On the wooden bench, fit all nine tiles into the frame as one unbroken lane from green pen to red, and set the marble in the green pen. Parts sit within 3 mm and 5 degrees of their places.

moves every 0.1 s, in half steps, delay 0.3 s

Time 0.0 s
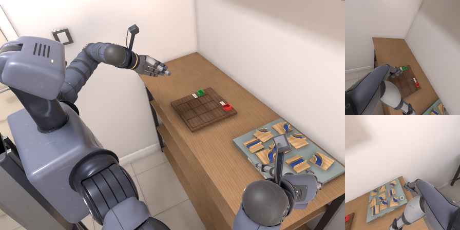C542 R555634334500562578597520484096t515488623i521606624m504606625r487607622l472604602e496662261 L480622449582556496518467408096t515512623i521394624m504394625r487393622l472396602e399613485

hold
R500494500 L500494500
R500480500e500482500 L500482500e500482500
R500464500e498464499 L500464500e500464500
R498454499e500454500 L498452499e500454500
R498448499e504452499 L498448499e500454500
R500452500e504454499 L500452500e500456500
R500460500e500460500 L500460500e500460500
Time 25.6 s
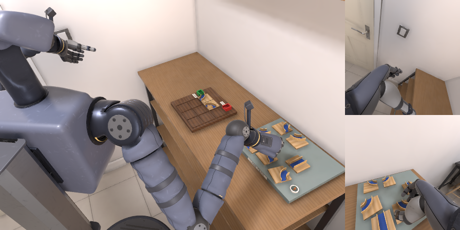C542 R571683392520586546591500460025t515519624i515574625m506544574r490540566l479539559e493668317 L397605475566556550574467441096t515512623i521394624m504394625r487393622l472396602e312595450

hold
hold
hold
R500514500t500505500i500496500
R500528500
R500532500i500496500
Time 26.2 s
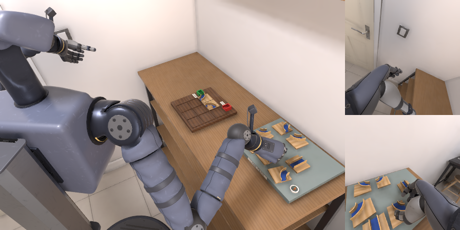C542 R572685390522587545590500457025t515519624i515574625m506544574r490540566l479539559e492668317 L397605475566556550574467441096t515512623i521394624m504394625r487393622l472396602e312595450

R500528500t500504500i500496500
R498518499t500504500
R498508499t500504500i500496500
R500504500t500504500i500496500
Rt500504500
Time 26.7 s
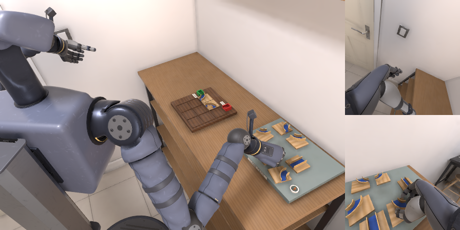C542 R572692390522587545590500457016t515525624i516569625m506544574r490540566l479539559e489670318 L397605475566556550574467441096t515512623i521394624m504394625r487393622l472396602e312595450

Rt500504500i500496500
Rt499500500i499500500
Rt500505499i500495499m500500499r500500499l500500499
Rt500510497i501490497m500500497r500500497l500500497
Rt501514496i502486496
Rm500500497r500500497l501501497
R500496500t501514496i502486496m500500497r500500497l501501498
R500482500m500500497l501501498
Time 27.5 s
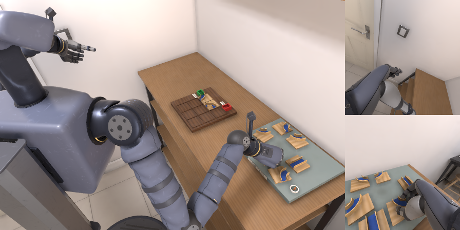C542 R572692390522587545590500457008t515531624i515564625m506544572r490540563l478540557e489670318 L397605475566556550574467441096t515512623i521394624m504394625r487393622l472396602e312595450

R497464505t501512497i502489497m500500497r500500497l500500498e517490498
R480450530500498500500t501507498i501493498m500500497l500500498
R460448556t501506499i501495499m500500497r500501497l500500498
R444460578500498500500m500500497l500501498
R433476594500496500500t501508498i501493498e525516561
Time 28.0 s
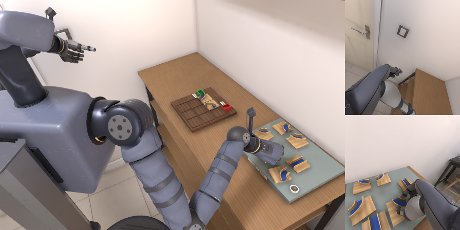C542 R570685393522586545591500458009t515530624i516564625m506544567r490540559l479540554e492669319 L398604475566556550574467441096t515512623i521394624m504394625r487393622l472396602e312595450

R432490600t500506498i500494498r500502499e523516568
R432496598499496502500t500507498i500493498e515518576
R430498597t501508498i501492498e507518583
R430500599502496501500t501510497i501490497m500501499e501518587
R430500599t502511497i502489497r499501499e495516590
